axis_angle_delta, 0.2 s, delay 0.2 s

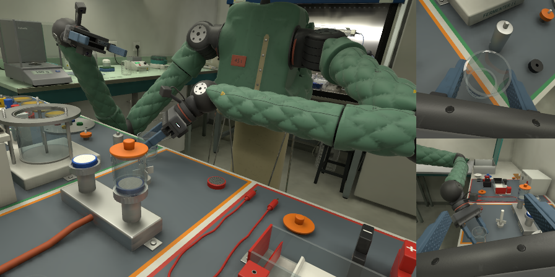R 607 -259 289, 16 98 -13, 96 -12 26, 110. L 618 -104 48, 47 -61 -64, -79 -61 0, 57. Camera 1156 371 333, -83 -44 -35, -49 87 7

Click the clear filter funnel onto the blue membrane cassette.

right position: 0.0 0.0 0.0; rotation: -0.67 -0.74 0.00 0.1
left position: 0.3 0.1 1.6; rotation: 0.57 0.80 0.21 0.1; gripper: 4.6
